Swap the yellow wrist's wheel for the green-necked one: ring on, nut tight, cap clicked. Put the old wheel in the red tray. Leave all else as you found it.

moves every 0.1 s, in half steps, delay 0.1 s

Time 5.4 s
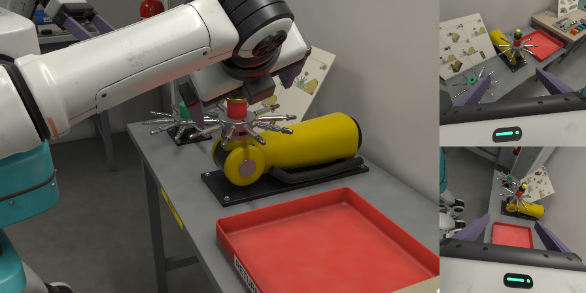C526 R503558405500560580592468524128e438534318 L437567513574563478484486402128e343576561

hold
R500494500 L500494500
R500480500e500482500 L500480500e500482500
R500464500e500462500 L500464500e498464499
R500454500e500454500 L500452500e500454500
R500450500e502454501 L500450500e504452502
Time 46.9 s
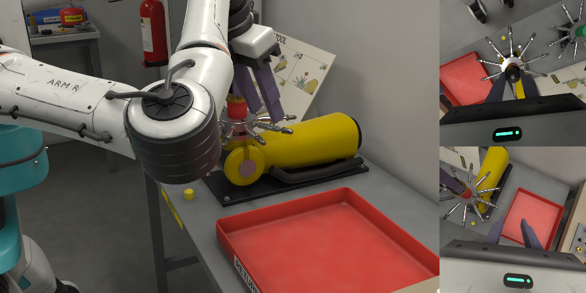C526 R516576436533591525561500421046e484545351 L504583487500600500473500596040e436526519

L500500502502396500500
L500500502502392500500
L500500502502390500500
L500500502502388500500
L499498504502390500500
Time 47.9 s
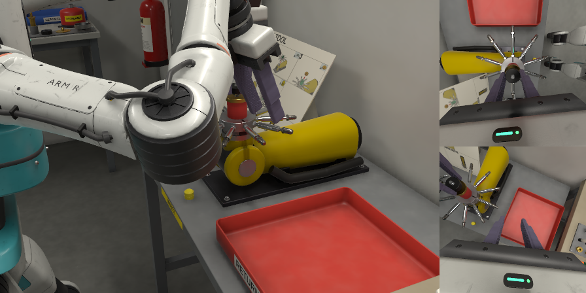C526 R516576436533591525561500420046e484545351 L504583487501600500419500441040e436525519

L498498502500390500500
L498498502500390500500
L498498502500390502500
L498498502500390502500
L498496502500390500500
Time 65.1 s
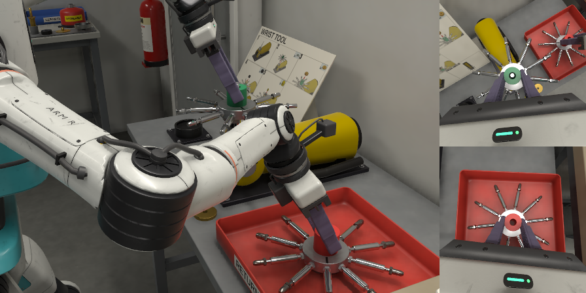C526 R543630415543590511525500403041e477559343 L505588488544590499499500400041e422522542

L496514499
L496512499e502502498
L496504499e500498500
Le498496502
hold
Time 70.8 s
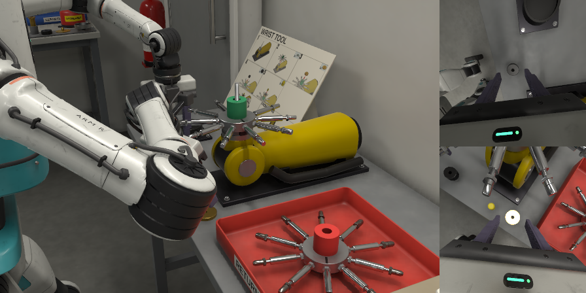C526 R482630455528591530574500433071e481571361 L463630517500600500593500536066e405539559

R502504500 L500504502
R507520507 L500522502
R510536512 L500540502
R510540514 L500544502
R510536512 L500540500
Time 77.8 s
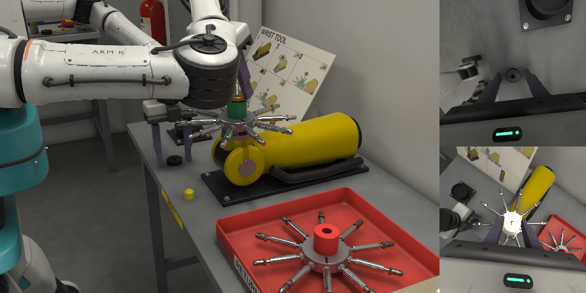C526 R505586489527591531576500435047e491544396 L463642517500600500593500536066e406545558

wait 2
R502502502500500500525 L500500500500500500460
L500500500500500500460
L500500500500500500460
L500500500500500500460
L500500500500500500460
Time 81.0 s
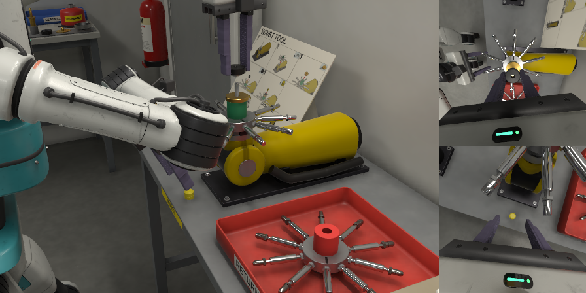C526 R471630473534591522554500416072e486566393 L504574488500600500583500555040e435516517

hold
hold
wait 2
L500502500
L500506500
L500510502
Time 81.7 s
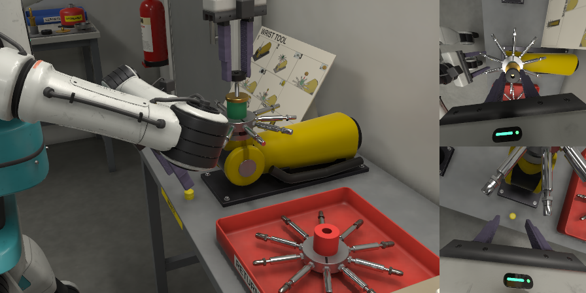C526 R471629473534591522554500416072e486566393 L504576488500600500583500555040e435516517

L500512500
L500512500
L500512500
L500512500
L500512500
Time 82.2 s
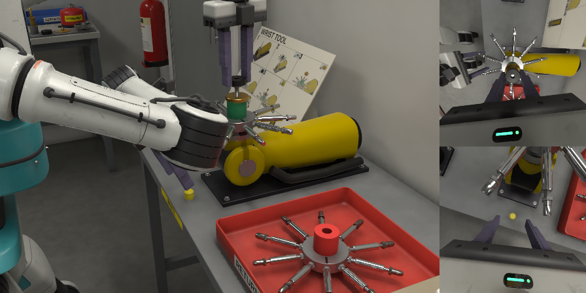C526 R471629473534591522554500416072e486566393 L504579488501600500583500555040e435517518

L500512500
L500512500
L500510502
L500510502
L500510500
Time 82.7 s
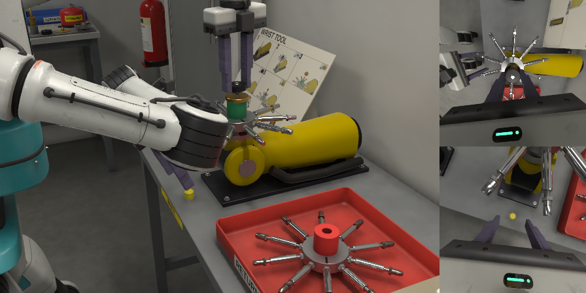C526 R471629473534591522554500416072e486566393 L504582488501600500583500555040e435519519

hold
hold
R507520505500500500474 L500504502500538502500
R514538511 L500504502500580502500
R516542511 L500504502500600500500
R514536511 L500504502500608500500
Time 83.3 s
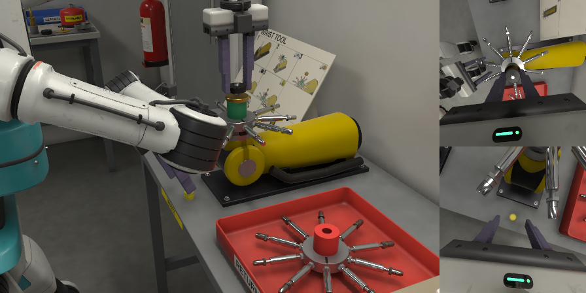C526 R472634474534591522554500416072e485568393 L504583488500600500596500529040e435520519

R511530508 L500504502502610500500
R509526506 L498504502502610500500
R505516505 L498504502500612500500
R502504502 L498504502500612500500
L498504502500612500500
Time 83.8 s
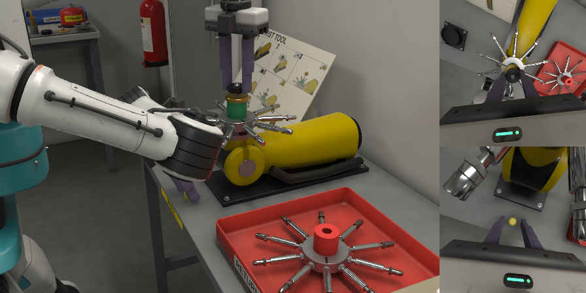C526 R475641476534591522554500416046e484571393 L504583488500600500567500426040e436522519

L498504502500612502500
L498504502502610502500
L497504504500610500500
L497504504500612500500
L497504504502612500500
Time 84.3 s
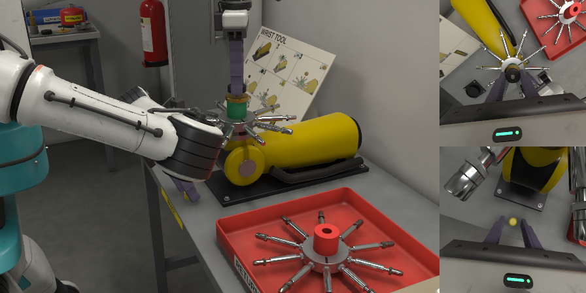C526 R475641476534591522554500416046e484571393 L504583487501600499470500404040e436523519

L497504504502612500500
L497504506502610500500
L497504506502610500500
L497504506502612500500
L499504506502612500500
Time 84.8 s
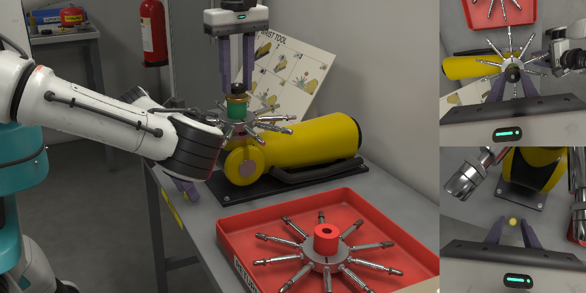C526 R475641476534591522554500416046e484571393 L504583487500600499403500478039e436524519

L499504506502610498500
L499504506502610498500
L499504506500612500500
L499504506500612500500
L501504506500610500500
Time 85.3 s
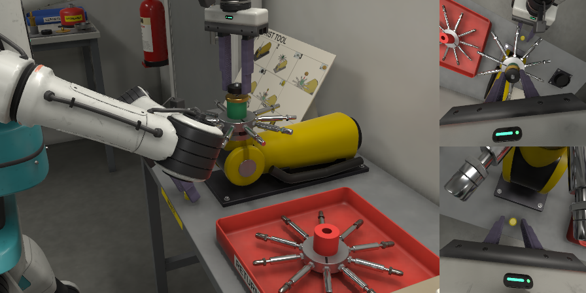C526 R475641476534591522554500416046e484571393 L504583487500600500432500573039e436525519

L501504504500604500500
L501504504500590500500
L501504504500556500500
hold
hold
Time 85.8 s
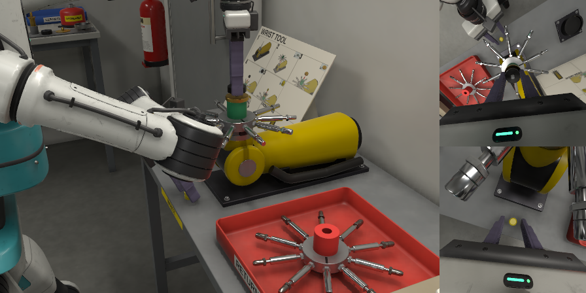C526 R475641476534591522554500416046e484571393 L504583488500600500499500600039e436525519

hold
L500500500
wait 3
R500500500500500500460 L500500500500500500511
R500500500500500500460
R500500500500500500460
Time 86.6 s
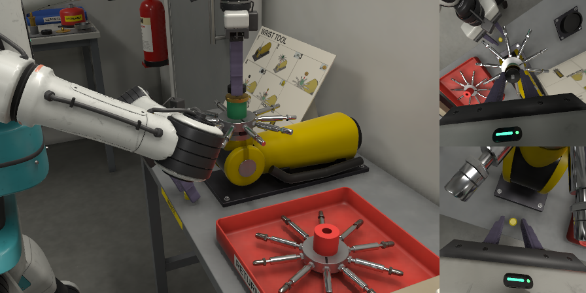C526 R475641476534591522554500416045e484571393 L504583488500600500499500600039e436525519

R500500500500500500464
hold
hold
R500494498 L502502502500486500500
R501474496 L502502502500450500500
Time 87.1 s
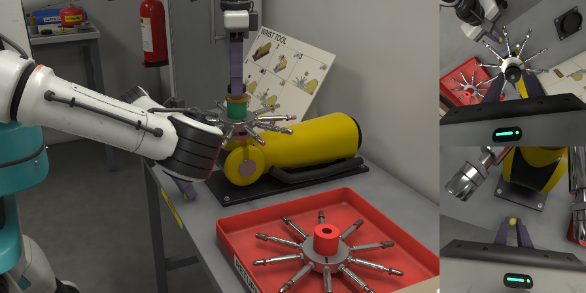C526 R475641476534591522554500416020e484570393 L504583488500600500495500600050e436525519

R505456485 L500504502500418500500
R511450459 L500502500500400500500
R516448438500498500500 L500500500500392500500
R525444423 L500498500500390500500
R531442420498498500500 L500498500500390500500
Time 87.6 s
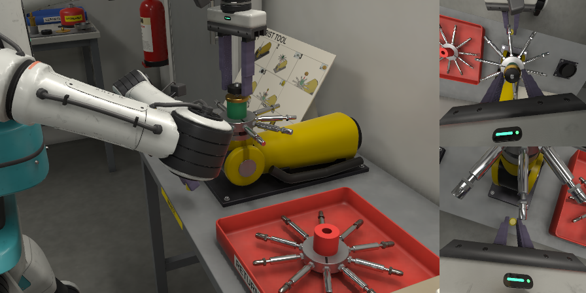C526 R478629466534591523555501416020e487565384 L504584488500600500424500565050e436525519

R537436423498496500500 L500500500500390500500
R542432428e499442409 L500500500500390500500
R547428437498498502500 L500500500500390500500
R553424448498496502500 L500500500500390500500
R561420459 L500500500500390500500
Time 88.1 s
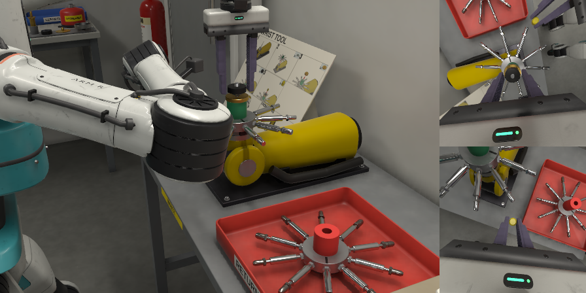C526 R489610446533591524557500418020e487551360 L504583488500600500406500467050e436524519

R566418468500498500500 L500498500500390500500
R565418474500498500500 L500500500500390500500
R564418478500496500500 L500500500500390500500
R564418480 L500500500500392500500
R558424483 L500500500500392500500
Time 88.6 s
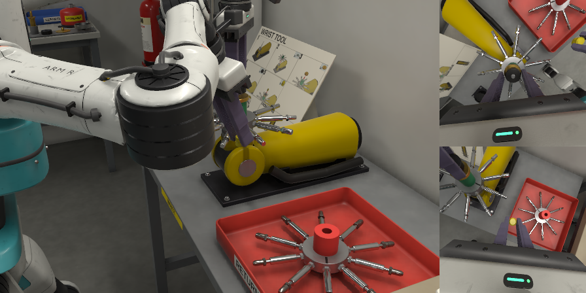C526 R508585437532591525560501420020e483538347 L504583488500600500491500400050e436523519

R545440487498500498500 L500500502500390500500
R528460492e500478500 L500500502500390500500
R512482498 L500498500500390500500
L500498498502390500500
L500500498502390500500
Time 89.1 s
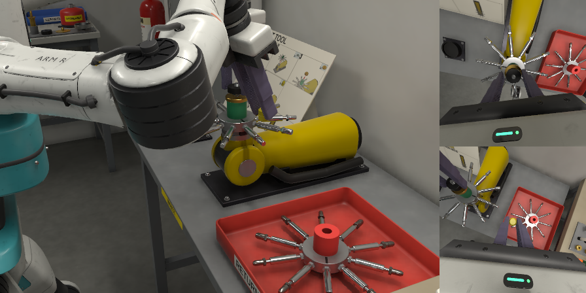C526 R515575435533591524560500420020e483534347 L504583488500600500575500434050e436523519

L500500500500390500500
R500500500 L500500502498390500500
L500500500500394500500
L500500500500400500500
L500500500500420500500
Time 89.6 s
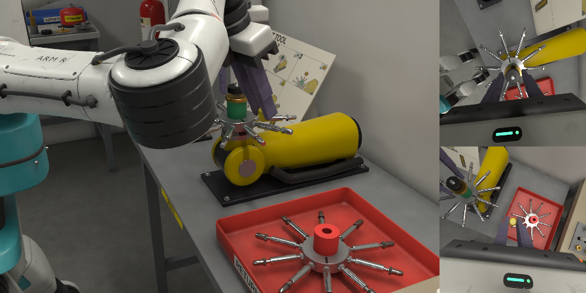C526 R515575435533591524560500420020e483534347 L504583488500600500595500530050e435522519

L500500500500458500500
L500500500500488500500
hold
hold
L500500500500500502460
L500500500500500502460
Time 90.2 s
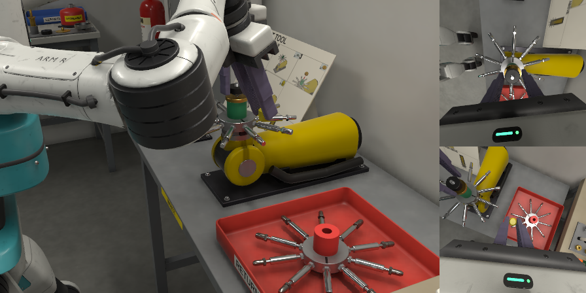C526 R515575435533591524560500420020e483534347 L504583488500600500583500555050e435521519

L500500498500500500460
hold
L500500500500500498490
L500500500500500500490
L500500500500516500490
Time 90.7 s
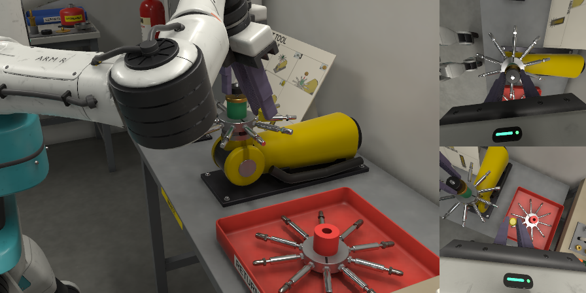C526 R515575435533591524560500420020e483534347 L504583488500600500583500555041e436521519

L500500500500552498500
L500500500500584500500
L500500500500600500500
L500500500500608500500
L500500500500610500500
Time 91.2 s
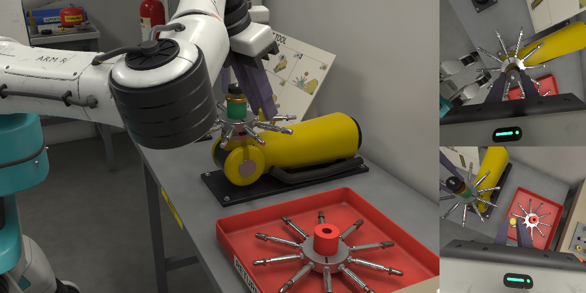C526 R515576435533591524560500420020e483534347 L504583488500600500600500493041e436522519

L498500500500610500500
L498500500500610500500
L498500502500610500500
L498500502500610500500
L496500501500610500500
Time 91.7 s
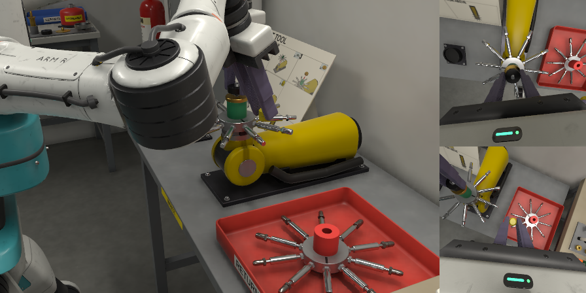C526 R515576435533591524560500420020e483534347 L504583488500600500544500410041e436523519

L496500501500610500500
L495500503500610502500
L495500503500610502500
L495500503500610500500
L497500506500608502500
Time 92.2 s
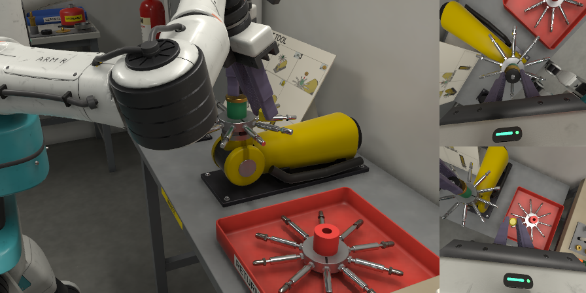C526 R515576435533591524560500420020e483534347 L504583487501600500453500412041e436524519

L497500506502608502500
L497500506502610500500
L497500506502610500500
L499500506502610500500
L499500506502610500500
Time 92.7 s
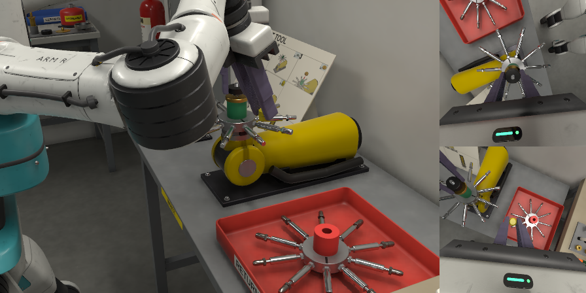C526 R515576435533591524560500420020e483534347 L504583487500600499400500506041e436525519

L499500506502608500500
L499500506502608500500
L501500506502610500500
L501500506500608500500
L501500506500600498500
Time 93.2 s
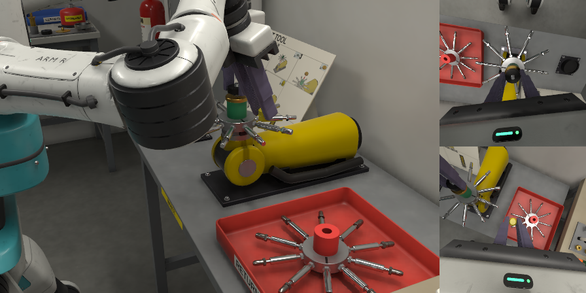C526 R515575435533591524560500420020e483534347 L504583487500600499455500589041e436526519

L501500504500580498500
L501500504500542500500
L501500504500512500500
hold
hold
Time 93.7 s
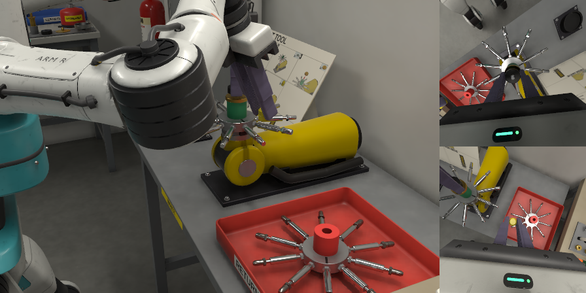C526 R515575435533591524560500420020e483534347 L504583488500600500501500600041e436526519

L501500504500498498510
hold
hold
hold
L500500500500484500500
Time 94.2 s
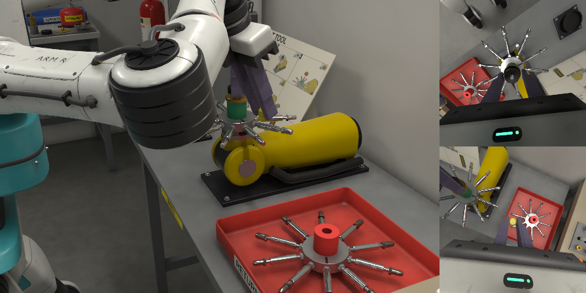C526 R515575435533591524560500420020e483534347 L504583488500600500501500600051e436526520

L500500498500448500500
L500500498500416500500
L500500500500400500500
L500500500500392500500
L500500500500390500500
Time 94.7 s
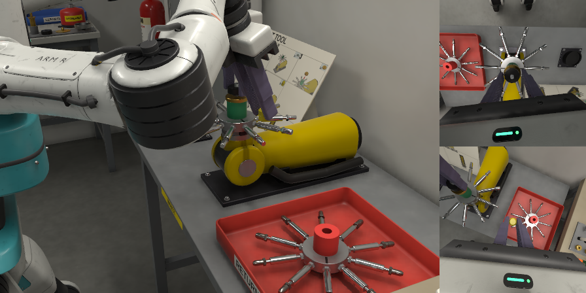C526 R515575435533591524560500420020e483534347 L504583488500600500439500580051e436526520

L500498500500390500500
L500498500500390500500
L500500500500390500500
L500500500498390500500
L500500500498390500500
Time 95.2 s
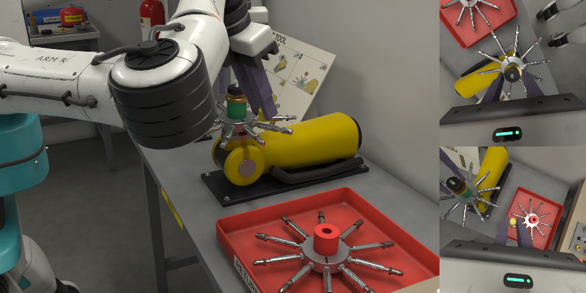C526 R515575435533591524560500420020e483534347 L504583488500600500403500477051e436525519

L500500500500390500500
L502500500500390500500
L502500500500392500500
L500500500500392500500
L500500500500390500500
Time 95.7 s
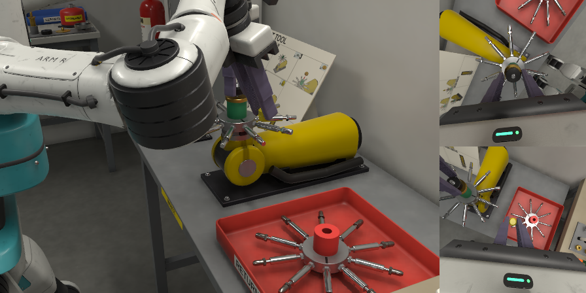C526 R515575435533591524560500420020e483534347 L504583488500600500460500408051e436525519

L500500500500390500500
L500500500500390500500e498488500
L500500500500390500500
L500500500500390500500
L500500500500390500500
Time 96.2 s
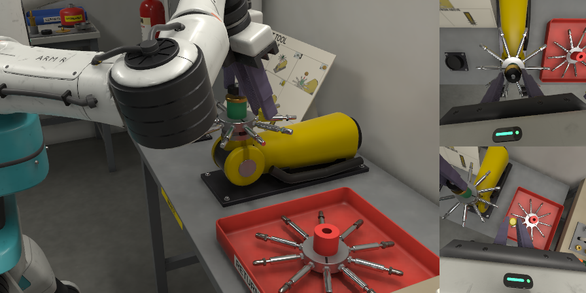C526 R515575435533591524560500420020e483534347 L504583488500600500568500426051e436522519

L500500500500390500500
L500500500500390500500
L498500500500390500500
L498500500500394500500
L500500502500400502500
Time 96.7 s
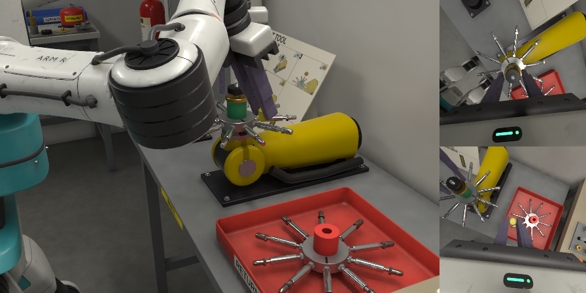C526 R515575435533591524560500420020e483534347 L504583488501600500599499511051e435521519

L500500500500418502500
L500500500500456500500
hold
hold
hold
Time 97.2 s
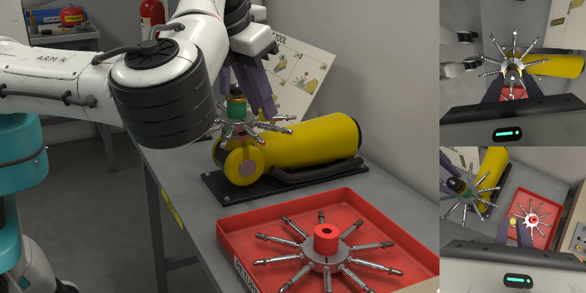C526 R515575435533591524560500420020e483534347 L504583488500600500583500556051e435521519

L500500498500500500460
L500500500500500500460
L500500500500500500460
hold
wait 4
L502500500500500500490
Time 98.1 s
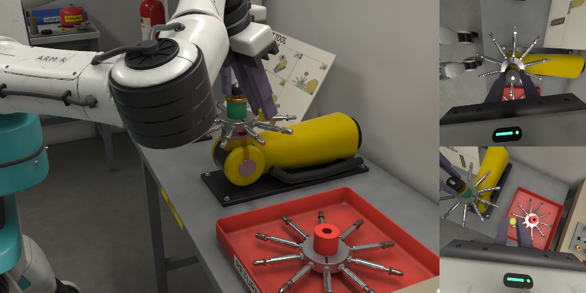C526 R515575435533591524560500420020e483534347 L504583488500600500583500556041e435521519

L502500500500500500490
L500500500500516500490
L500500500500552500500
L500500500500584500500
L500500500500600500500
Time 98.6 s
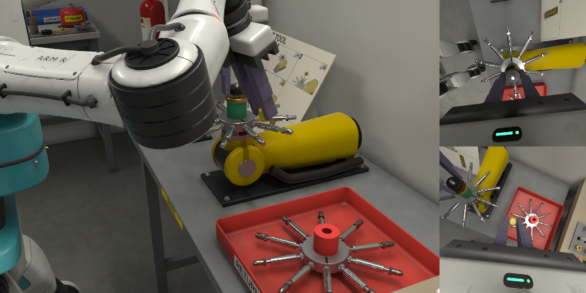C526 R515575435533591524560500420020e483534347 L504583488500600500597500523040e435521519

L500500500500608500500
L500500500500610500500
L498500500500610500500
L498500500500610500500
L498500500500610500500
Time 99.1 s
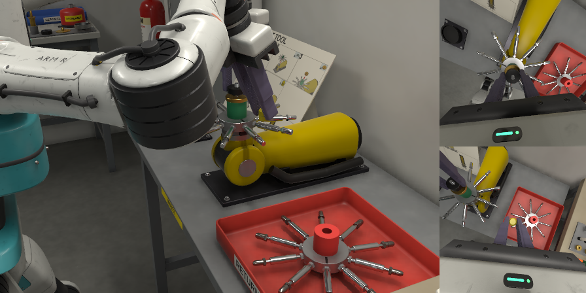C526 R515576435533591524560500420020e483534347 L504583488500600500570500428040e436523519

L496500501500610500500
L496500501500610500500
L496500501500610500500
L495500503500610500500
L495500503500610500500
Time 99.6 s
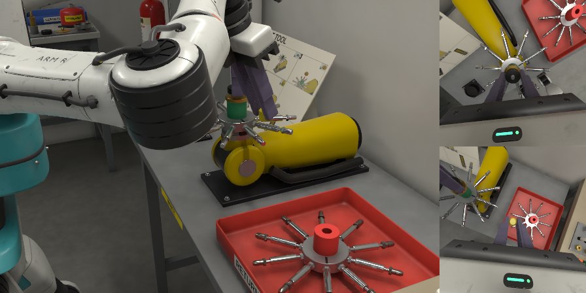C526 R515576435533591524560500420020e483534347 L504583487501600500473500404040e436524519

L495500503502610502500
L495500505502610502500
L495500505502610500500
L497500506502610500500
L497500508502610500500
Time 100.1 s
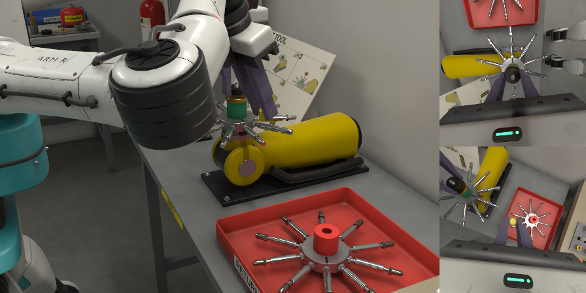C526 R515576435533591524560500420020e483534347 L504584487500600499403500475040e436525519

L499500508502610500500
L499500508502608500500
L499500508502608500500
L501500506502610500500
L501500506502610498500
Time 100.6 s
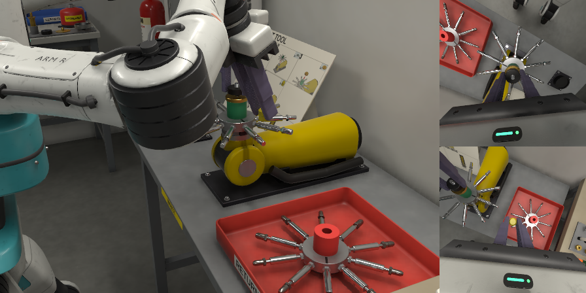C526 R515575435533591524560500420020e483534347 L504584487500600499430500571040e436526519

L501500506500606498500
L501500506500600500500
L503500505500582500500
L503500505500544498500
hold
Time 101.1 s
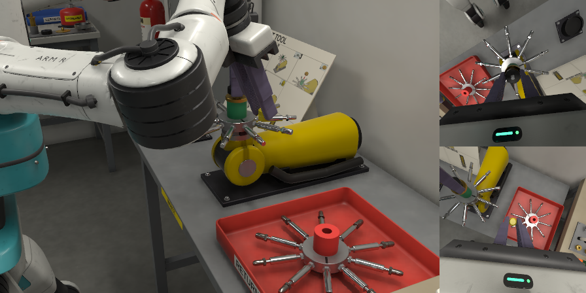C526 R515575435533591524560500420020e483534347 L503584488500600500500500600040e436526519

hold
L500500500500500500500
hold
hold
hold
L500500500500500500510
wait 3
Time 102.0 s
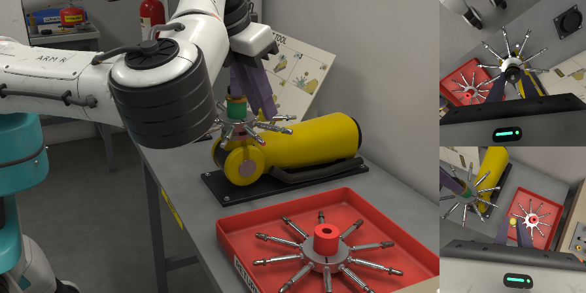C526 R515575435533591524560500420020e483534347 L503584488500600500501500600044e436526519

hold
L502500502500474500500
L502500502500434500500
L502500502500408500500
L502500502500396500500
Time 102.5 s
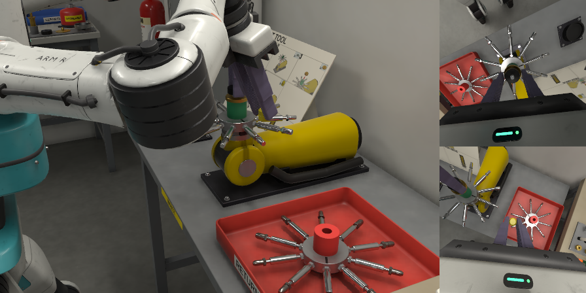C526 R515575435533591524560500420020e483534347 L504584488500600500469500595050e436526519

L500500500500392500500
L500500500500390500500
L500500500500390500500
L500500500500390500500
L500498500500390500500
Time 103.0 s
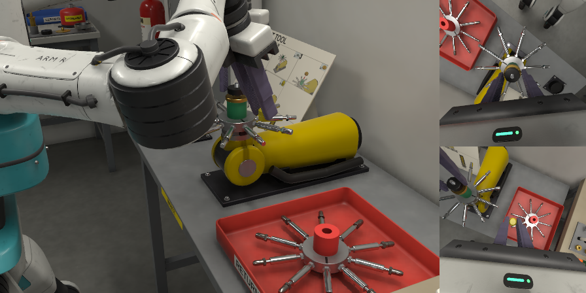C526 R515575435533591524560500420020e483534347 L504584488500600500406500533050e436525519

L500498500500390500500
L500500500500390500500
L500500500500390500500
L500500500500390500500
L500500500500390500500
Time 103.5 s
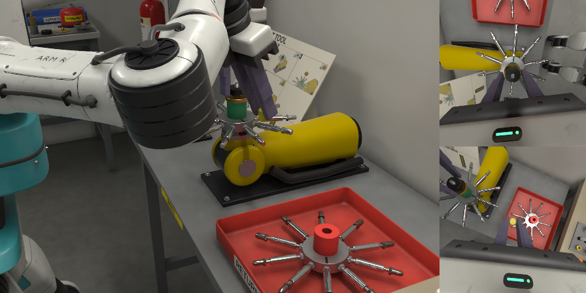C526 R515575435533591524560500420020e483534347 L504584488500600500431500427050e436525519

L500500500500390500500
L500500500500390500500
L500500500500392500500
L500500500500392500500
L500500500502390500500
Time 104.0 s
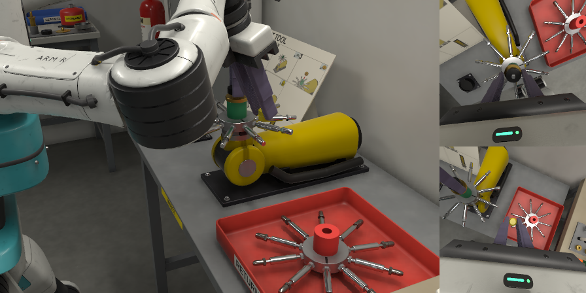C526 R515575435533591524560500420020e483534347 L504584488500600500528500404050e436524519

L500500500502390500500
L500500500500390500500
L500500500500390500500
L500500500500390500500
L500500500500390500500
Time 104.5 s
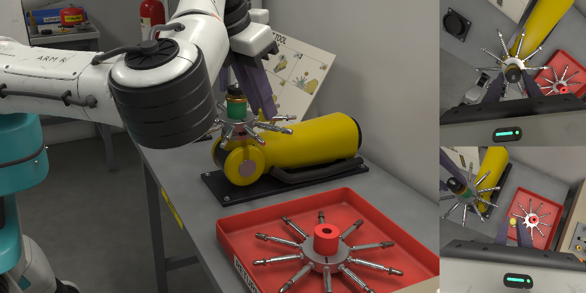C526 R515575435533591524560500420020e483534347 L504584488500600500597500476050e436523519

L500500500500394500500
L500500500500402500500
L500500500500430500500
L500500500500468500500
hold
